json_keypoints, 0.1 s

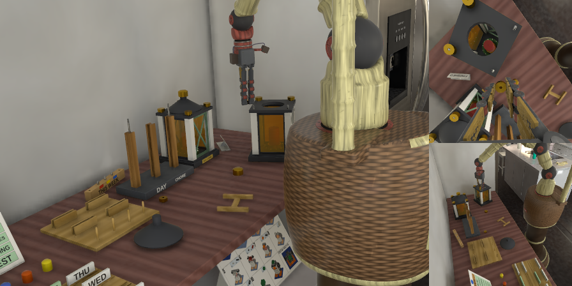R 593 -345 250, 0 0 -100, -81 58 0, 25. Base. Camera -476 1175 697, 60 -74 -31, -79 -61 -7
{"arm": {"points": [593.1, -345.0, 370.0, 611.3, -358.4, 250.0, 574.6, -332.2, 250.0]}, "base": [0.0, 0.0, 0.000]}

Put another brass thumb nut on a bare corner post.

{"arm": {"points": [591.4, -359.8, 370.6, 605.8, -367.3, 250.5, 576.4, -352.5, 250.6]}, "base": [0.1, 0.1, 0.000]}
